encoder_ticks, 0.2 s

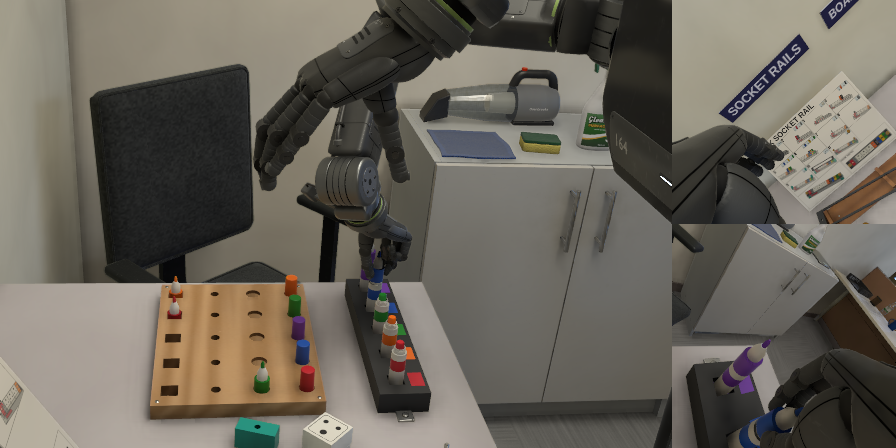R joints 91 37 -135 101 99 -80 -158, 365 -268 102, 0 0 -100, -80 -60 0, 15, tips 13 26 104, 20 53 106, 5 53 105, -8 33 52, -18 33 47. L joints -24 132 34 108 101 -53 46, 529 266 486, 0 0 -100, -100 0 0, 81, tips 13 10 103, 18 -89 104, 3 -90 105, -11 -90 102, -24 -88 86. Torso joints 839. Base. Camera 621 836 720, -15 -89 -43, -99 13 7
3088,2473,507,3202,3169,1141,249,15,13,26,104,20,53,106,5,53,105,-8,33,52,-18,33,47,1780,3546,2431,3272,3198,1440,2570,81,13,10,103,18,-89,104,3,-90,105,-11,-90,102,-24,-88,86,839,0,0,2048

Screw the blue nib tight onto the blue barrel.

3088,2474,510,3199,3176,1140,253,0,14,33,102,19,49,104,5,51,104,-8,33,51,-18,33,47,1780,3546,2431,3272,3198,1440,2570,81,13,10,103,18,-89,104,3,-90,105,-11,-90,102,-24,-88,86,839,0,0,2048
